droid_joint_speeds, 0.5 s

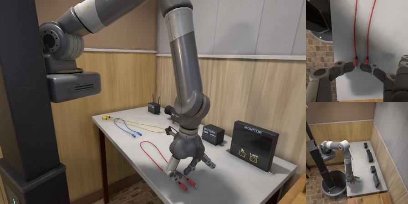R joints 62 55 -14 113 43 27 -102, 205 -428 49, 9 7 -99, 92 -40 5, 14, tips 0 -19 158, 30 123 159, 0 18 160, -30 123 159. Torso joints 932. Base. Camera -276 -614 462, 80 53 -27, 56 -83 2

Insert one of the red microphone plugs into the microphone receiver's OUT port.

[0.07, 0.18, 0.12, -0.07, 0.15, -0.16, -0.08, 0.91, 0.000, 0.000, 0.000, 0.000, 0.000, 0.000, 0.000, 0.000, 0.000, 0.000, 0.000, 0.000, 0.002, 0.000, 0.000, 0.000]
